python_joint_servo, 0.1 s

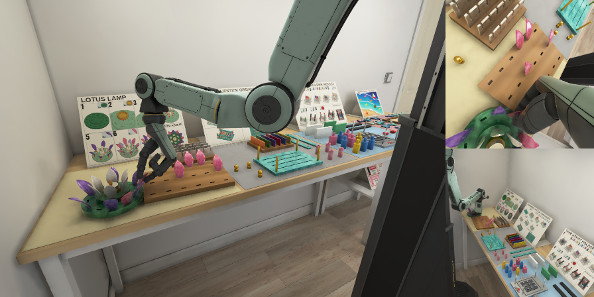R joints 13 15 88 10 -107 135, 581 -55 61, 46 48 -75, -69 -34 -64, 0, tips 19 44 149, 22 67 150, 8 54 76, -14 52 67. Torso joints 832. Base. Camera 209 425 357, 24 -90 -36, -97 -25 -2
arm.servo_j([0.224, 0.255, 1.528, 0.171, -1.864, 2.360])
arm.gripper.move(0.000)
arm.move_thumb(0.019, 0.044, 0.149)
arm.move_index(0.022, 0.067, 0.150)
arm.move_middle(0.008, 0.054, 0.076)
arm.move_ring(-0.014, 0.052, 0.067)
torso.move(0.832)
base.move(0.000, 0.000, 0.000)

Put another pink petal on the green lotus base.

arm.gripper.move(0.005)
arm.move_thumb(0.019, 0.038, 0.149)
arm.move_index(0.021, 0.073, 0.151)
arm.move_middle(0.008, 0.053, 0.084)
arm.move_ring(-0.014, 0.050, 0.073)
